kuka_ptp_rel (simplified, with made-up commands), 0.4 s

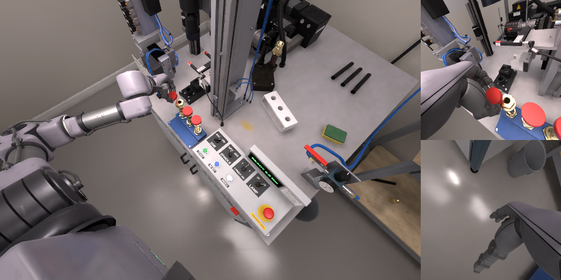R joints -29 11 63 0 -41 0, 7 -414 589, -67 -19 -71, 73 -5 -68, 96, tips 15 -12 123, 26 106 124, 5 106 125, -16 106 122, -40 102 103. L joints -18 60 126 24 -68 83, 442 443 1035, 17 -23 -96, -76 -65 3, 36, tips 15 -20 124, 23 -71 125, 5 -71 125, -12 -42 56, -28 -40 51. Torso joints 547. Base. Head 40 68. Camera 204 36 1635, 29 24 -93, 64 -77 0

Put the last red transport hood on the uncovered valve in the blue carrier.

L: PTP_REL {A1 -0.67, A2 -3.07, A3 -1.05, A4 0.56, A5 6.10, A6 -9.16}
L: GRIP(21.5)
